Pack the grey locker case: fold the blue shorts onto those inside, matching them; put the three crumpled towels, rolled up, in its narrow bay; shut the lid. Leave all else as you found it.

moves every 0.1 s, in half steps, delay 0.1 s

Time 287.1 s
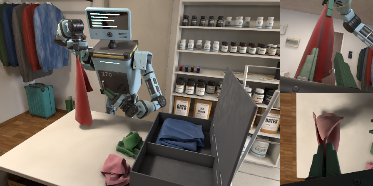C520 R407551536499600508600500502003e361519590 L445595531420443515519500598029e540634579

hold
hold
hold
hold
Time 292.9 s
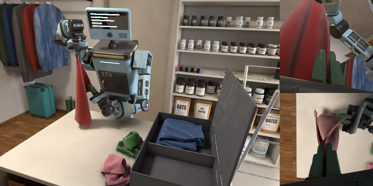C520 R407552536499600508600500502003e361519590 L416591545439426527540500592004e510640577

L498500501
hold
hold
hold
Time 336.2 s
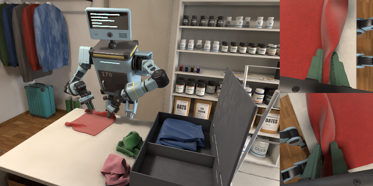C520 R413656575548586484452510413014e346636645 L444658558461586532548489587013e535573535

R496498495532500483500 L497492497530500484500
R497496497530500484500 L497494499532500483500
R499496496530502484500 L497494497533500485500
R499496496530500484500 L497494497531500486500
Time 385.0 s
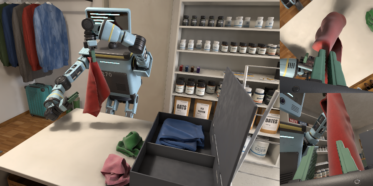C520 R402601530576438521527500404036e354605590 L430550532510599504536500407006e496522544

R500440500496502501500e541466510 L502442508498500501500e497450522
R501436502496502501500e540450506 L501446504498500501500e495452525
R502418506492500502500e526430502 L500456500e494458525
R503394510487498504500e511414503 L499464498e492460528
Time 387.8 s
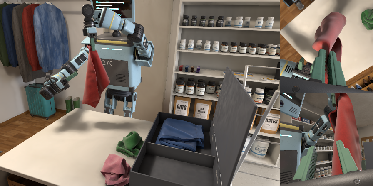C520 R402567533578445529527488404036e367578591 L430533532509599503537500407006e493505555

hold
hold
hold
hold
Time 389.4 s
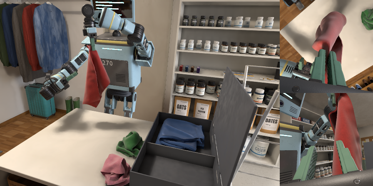C520 R402567533578445529527488404036e367577591 L430533532509599503537500407006e493505555

hold
hold
hold
hold
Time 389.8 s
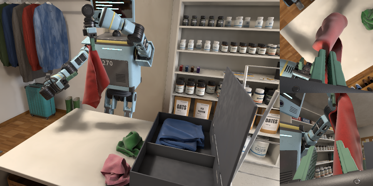C520 R402567533578445529527488404036e367577591 L430533532509599503537500407006e493505555

R499512503508500498500 L500500500500496500500
R496526506515498495500 L500500500500492500500e499492504
R494532506518498496500 L498500501500490500500e500488506
R498528507518498496500 L498498501500490500500e500488506
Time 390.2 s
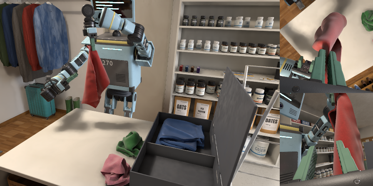C520 R402570533577442526527493404036e367580593 L430533532509599504540500408006e493505555

R498534507519498494500 L500502500502490499500e499496503
R497532505519498494500 L500498500500490500500
R500528506519496494500 L502496499500488500500
R501532508519496494500 L502502499500488500500
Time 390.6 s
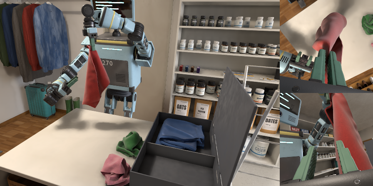C520 R401576534574436519529505404036e364587598 L429533532509599505547500412006e493503556

R500530506521498493500 L500500500500488500500
R500528506521498493500 L500498500500486500500
R500528506522496495500 L498500501500486500500
R502526506523496494500 L500500500500486500500
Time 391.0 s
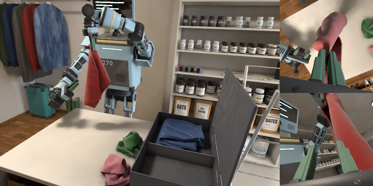C520 R401583536570430510532518407036e363594603 L430533532509599506555500416006e493503556

R502522508523498493500 L500500500500486500500
R502518508525498492500 L500500500500484500500
R502512508525496492500 L500498500500484500500
R502508508523496493500 L500498500500486500500
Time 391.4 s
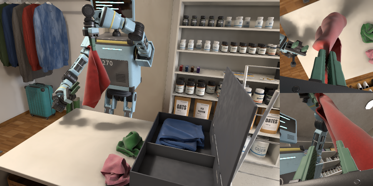C520 R402588537566425499536533413036e360600610 L430533532508599506564500423006e493503556

R505506509520492491500 L500500500500486500500
R506502511518486490500 L500500500500484500500
R508502510517484488500 L502500499500484500500
R509500510515484489500 L502500499500484500500
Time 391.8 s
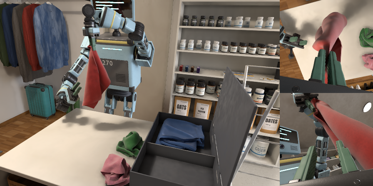C520 R403589539561422491544543421036e357604616 L429533532507599507572499430006e493503556

R511500509515484489500 L500500500500484500500e501492504
R511500507515484489503 L500500500500484500500
R513502508513484489500 L500500500501484502500
R515500508513486489500 L500498500501486502500
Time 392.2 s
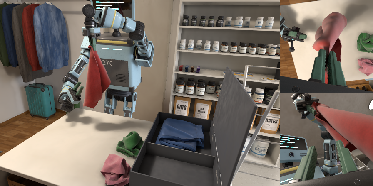C520 R405589541556418489557548433039e358606618 L430533532507599508579499439006e494502556

R516498505513486489500 L500498500502486499500
R516500505513486489500 L500500500500486500500
R516500505513488489500 L500500500500488500500
R516500505512488492500 L500498500500488500500
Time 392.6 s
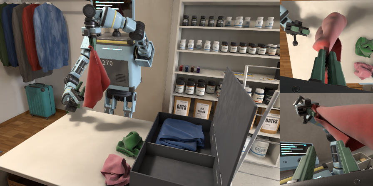C520 R408589542550414486568549445039e360609620 L430533532505599509585500448006e495502556

R516500505512488492500 L500500500500488500500
R516500505511488490500 L500500500500488500500
R516500505511488490500 L500500500500488500500
R516500503510490492500 L500500500500488500500
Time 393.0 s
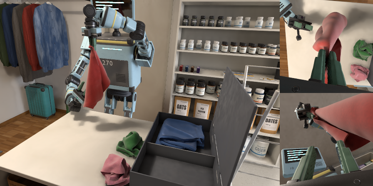C520 R412589544545412483576548456039e361611622 L430533532505599509589500455006e495502556

R509500503505494496500
hold
hold
hold
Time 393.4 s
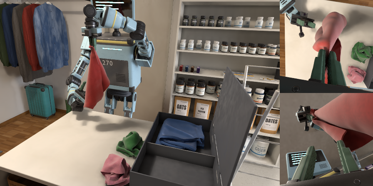C520 R414589544543412481580547462039e362612622 L430533532504599509591500460006e495502556

hold
hold
hold
hold
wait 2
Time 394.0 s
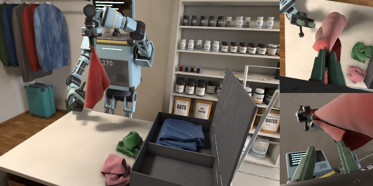C520 R414589544543412481580547462039e362612622 L430533532504599509591500459006e495502556

hold
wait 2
R513504500501498497500
R524506503502498493500
R528506503502498493500e523506493
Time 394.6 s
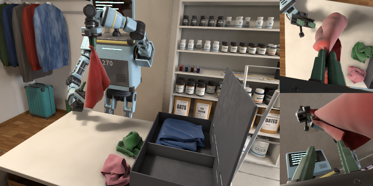C520 R415590544542411481580547463039e363612622 L430533532504599509591500459006e495502556

R528502501500498494500e522502491
R527500498499498492500e526504489
R528502497501498491500e530506490 L499500498e499494504
R526502496501498491500
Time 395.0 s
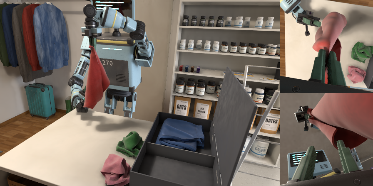C520 R421590544537409481584542464039e369613620 L430533532504599509591500459006e495502556

R527498493501496491500
R529494491
R529486486500500500497
R525478487500500500497
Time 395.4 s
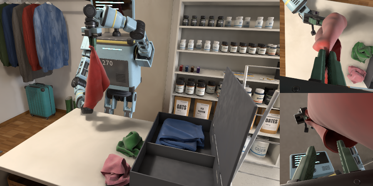C520 R427590543533407481587537467039e375614618 L430533532504599509591500459006e495501557

R522474489500500500500
R513472494
R503470497
R499472498
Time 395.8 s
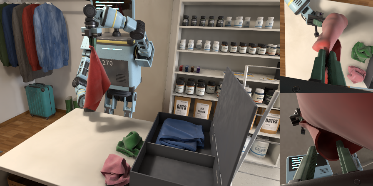C520 R432584541533407481586537466036e377612616 L430533532504599509591500459006e495501557

R499470498
R499470498
R499470498
R499470498
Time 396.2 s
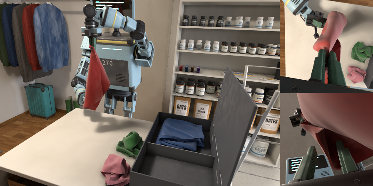C520 R432578540533407481586538466036e375612616 L430533532504599509591500459006e495501557

R499470498
R499470498
R497472499500500500486
R496482501e489494497
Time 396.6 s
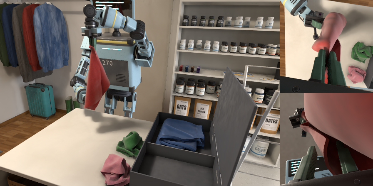C520 R432571540533408481586538466036e373611616 L430533532504599509591500459006e495501557

R494494502500500500464e489496499
R494500502e492500502
R494500502e494500502
hold
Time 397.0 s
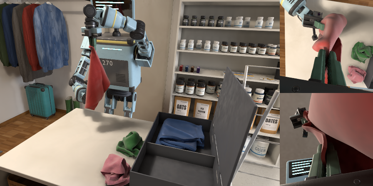C520 R431569540533408481586538466003e371611616 L430533532504599509591500459006e495501557

hold
hold
hold
hold
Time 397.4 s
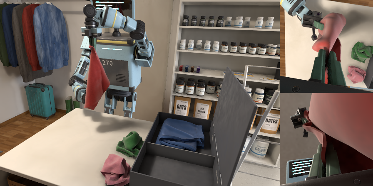C520 R430569540533408481586538466003e370610616 L430533532504599509591500459006e495501557

hold
hold
hold
hold
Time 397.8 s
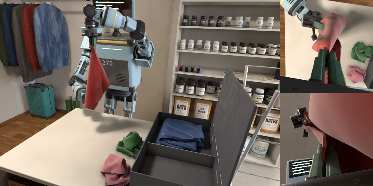C520 R430569540533408481586538466003e370610616 L430533532504599509591500459006e495501557

hold
hold
hold
hold
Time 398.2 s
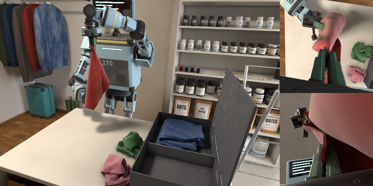C520 R430569540533408481586538466003e370610616 L430533532504599509591500459006e495501557

hold
hold
hold
hold
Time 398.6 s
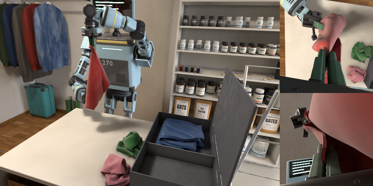C520 R430569540533408481586538466003e370610616 L430533532504599509591500459006e495501557

hold
hold
hold
hold
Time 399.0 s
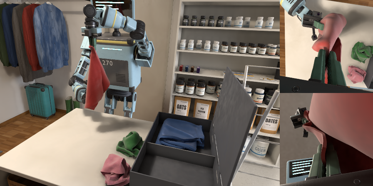C520 R430569540533408481586538466003e370610616 L430533532504599509591500459006e495501557

hold
hold
hold
hold
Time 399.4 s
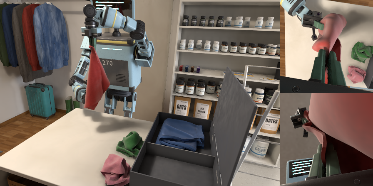C520 R430569540533408481586538466003e370610616 L430533532504599509591500459006e495501557

hold
hold
R492500502496506508500 L500502500504490501500
R485500505494514515500 L502504499508482499500
R480500504493516517500 L501506497510480499500
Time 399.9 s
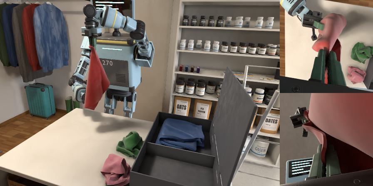C520 R430569540535408481585539465003e369610616 L430533532504599510592500462006e495501557

R482498504491516518500 L501506497513480500500
R482498504491516518500 L501506497511478501500
R484498503491516518500 L504506499511478501500
R485498505491516518500 L504506499511478501500
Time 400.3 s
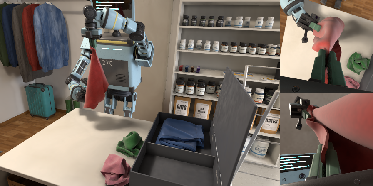C520 R426569541544412482574547452003e362609618 L430535532502598519597503477006e495503556

R484498503492516520500 L502506499511478501500
R484498503492516520500 L500506500513480500500
R482496504492516520500 L502506499513478500500
R482496504492516520500 L502506499511478501500
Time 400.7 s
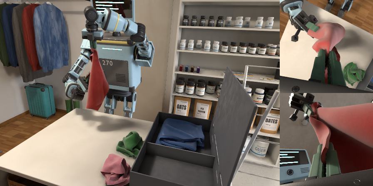C520 R422568542554418481561553441003e355607621 L431536531498596527600504493006e496505554

R484496503492518520500 L502506499511478501500
R486496502492518520500 L502508499513476500500
R484496501490518520500 L501508497513476500500
R484494501490518520500 L502508499513476500500
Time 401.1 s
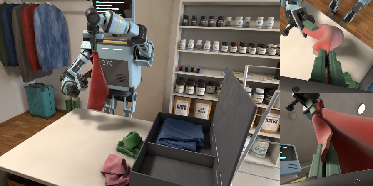C520 R419567543563425478544557431003e348604624 L431538531493594534599504510006e498507552

R484494501490518520500 L502508499513476500500
R485494501490520522500e466478513 L504508499515476499500
R485494501490518522500 L502508499513474500500
R484494501489514523500 L502508499512474504500
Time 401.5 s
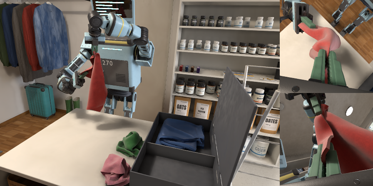C520 R415566543571434474524557422003e342600627 L432540531486590542596502528006e501510550

R486494502487510525500 L502508499513476508500e537508492
R486492502487508530500 L502508499514474512500e544508492
R486494502487506530500 L500508500513474513500
R484490503485506530500 L502508499513474513500
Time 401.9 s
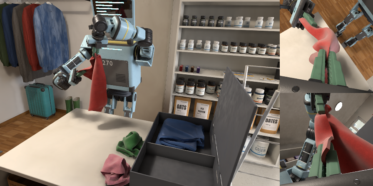C520 R412565543580446473507553415003e334594629 L432542531473585546589503546006e509512549

R484492503487506530500 L502508499513474515500
R484488503485504530500 L504508501513474515500
R484486503485504530500 L504508501513474515500
R485486501485506530500 L504508499515474514500
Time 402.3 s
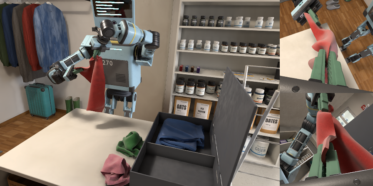C520 R408562544589463475493543410003e328584629 L432544531456577547578506563006e520516547

R485486501485506530500 L504508499515472514500
R485486501485506530500 L502510499513472515500
R485484501485506530500 L502510499513474515500
R485482501485506530500 L504510499513474515500
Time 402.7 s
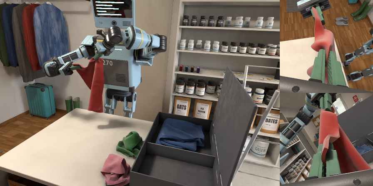C520 R405559544595481474480529406003e322574630 L433546531439566544563506578006e532521547

R487484500485506532500 L503512497513472515500
R491484499485506532500 L501512497513472515500
R493484498487506530500 L501514496513474515500e539516510
R493484498488504529500e487446500 L499514496513476515500
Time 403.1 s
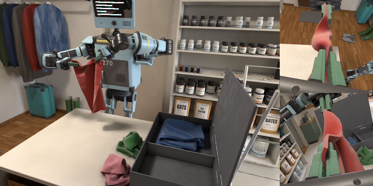C520 R403556544596501471471513405003e319564631 L433548531424555536545504589006e542526549

R494484496492504532500 L499512496514480517500
R499482496498502532500 L499516498511488520500
R501482497506500532500 L497516499507496523500
R501486496511500532500 L497518499507498523500
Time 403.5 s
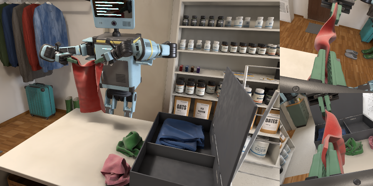C520 R402552544592521468468500405003e317552630 L433551531414542529532500595006e549532551

R503484495510500530500 L497520499507500523500
R503482495510500530500 L496522501507500523500
R504482494510500530500 L496522501507500523500
R504482494510502530500 L496520501507500523500
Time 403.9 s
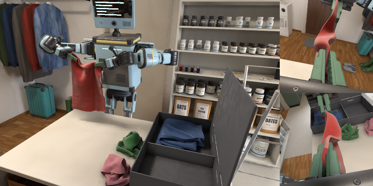C520 R402548543585545471468500405003e319539626 L432556531408524531532500595006e551543550

R505482496510502530500e525440479 L497520499507498523500
R505484496509500529500e529442478 L496520501507498521500
R507484496509500529500 L496518501507500521500
R504486494509500529500 L496518501507500521500
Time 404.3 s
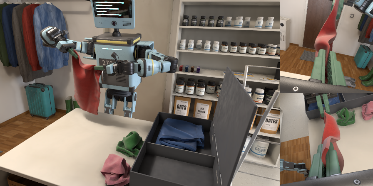C520 R403545542573564475468500405003e325527621 L431560531405507532532500595006e551555551

R505486496509500527500 L498514501507500521500
R505488496509500527500 L496512501506500519500
R508488498508500525500 L496510501505500515500
R507488496506500525500 L494510502504500513500
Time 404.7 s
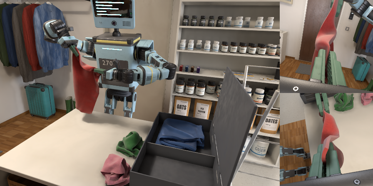C520 R405542541558580481468501405003e332517615 L430563532406491532532500595006e550565552

R507488496506500525500 L494512502504498513500e490526503
R507488496508500525500 L494510502506498513500
R509490495508500525500 L494510502506500513500
R509490495508500525500 L492508502504500513500
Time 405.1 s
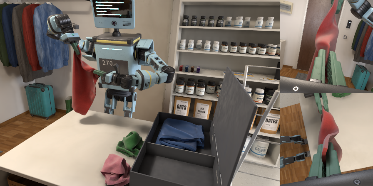C520 R406539540542590486468500405003e341509611 L429565532407480531532500595006e548571553

R510490497508500525500 L490508503504498513500
R510490497507500523500 L490506503504498513500
R511492494507500523500 L491506505504500513500
R511490494506500523500 L490506503504500511500
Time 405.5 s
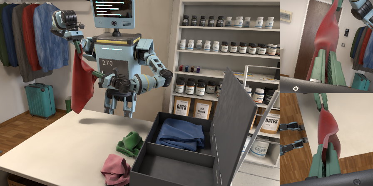C520 R408537540525597492468501405003e352504606 L427567533410470530532500595006e544578554

R511492496506500523500 L492506502503500510514
R508494498 L496504501502500508500
R502498499501500504500
L498500501
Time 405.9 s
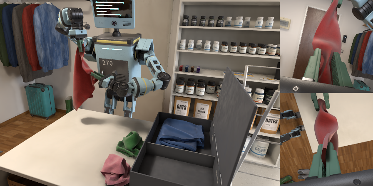C520 R411535539510599497468500405003e362500603 L426568533412462530532500595020e541583555

L500502500500500500505
L513508496501500504500
R502500499 L526512489502500508507
L532518487504500511500
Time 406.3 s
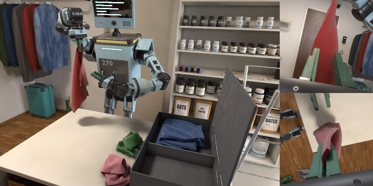C520 R410535539510599497468500405003e362500603 L427569533413461529532500595025e541584556

L530520488504500513506
L520522491504500513500
L515524493505500515500
L510526497507500521500e477532512
